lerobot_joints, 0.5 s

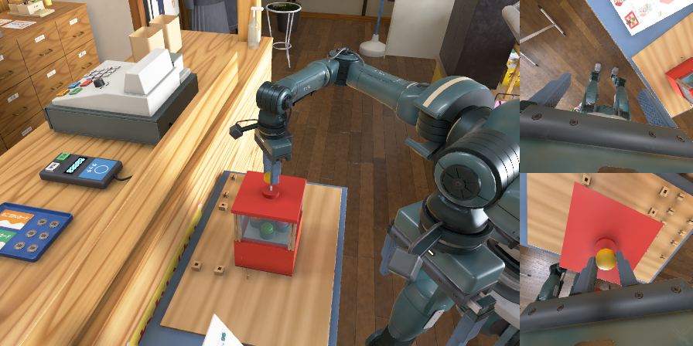R joints 85 85 -80 115 -88 95 -147, 363 -406 283, 0 0 -100, -5 -100 0, 31. L joints 112 30 -82 99 -67 105 -106, 406 94 448, 0 0 -100, 0 -100 0, 110. Torso joints 489. Base. Camera 717 275 876, -34 -72 -61, -91 42 1
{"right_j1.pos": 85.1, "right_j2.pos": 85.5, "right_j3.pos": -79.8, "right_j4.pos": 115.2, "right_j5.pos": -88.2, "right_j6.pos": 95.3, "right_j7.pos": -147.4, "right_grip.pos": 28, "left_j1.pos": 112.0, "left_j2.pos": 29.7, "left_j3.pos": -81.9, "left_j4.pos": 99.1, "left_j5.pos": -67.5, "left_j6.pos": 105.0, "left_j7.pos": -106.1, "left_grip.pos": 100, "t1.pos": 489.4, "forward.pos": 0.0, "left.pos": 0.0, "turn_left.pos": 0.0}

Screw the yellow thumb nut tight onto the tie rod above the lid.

{"right_j1.pos": 82.0, "right_j2.pos": 85.6, "right_j3.pos": -81.6, "right_j4.pos": 115.2, "right_j5.pos": -90.4, "right_j6.pos": 90.9, "right_j7.pos": -147.5, "right_grip.pos": 0, "left_j1.pos": 111.9, "left_j2.pos": 29.3, "left_j3.pos": -82.0, "left_j4.pos": 98.6, "left_j5.pos": -67.6, "left_j6.pos": 105.0, "left_j7.pos": -106.3, "left_grip.pos": 100, "t1.pos": 489.2, "forward.pos": 0.0, "left.pos": -0.1, "turn_left.pos": 0.0}
